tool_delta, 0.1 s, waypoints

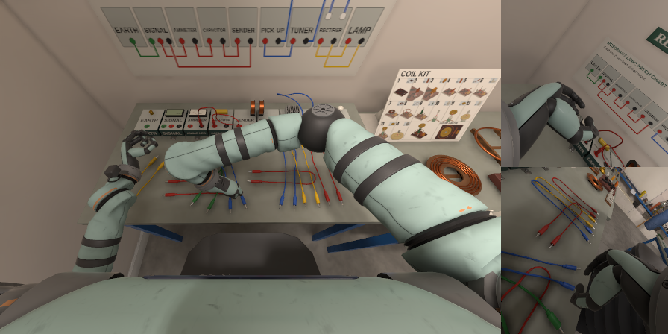R -74 493 191, -17 98 6, 96 18 -21, 11, tips 14 23 91, 14 57 91, 5 36 62. L -289 379 329, 65 0 76, 76 0 -65, 11, tips 15 -23 90, 14 -57 91, 5 -37 62. Base. Head 0 55. Camera 578, 0 86 50, 100 0 0

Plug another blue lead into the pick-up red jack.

R497503501489497479501t500500499i500500500m500500500 L500500501500500500501t500501500i499499500m500500499 B501500500 E500499
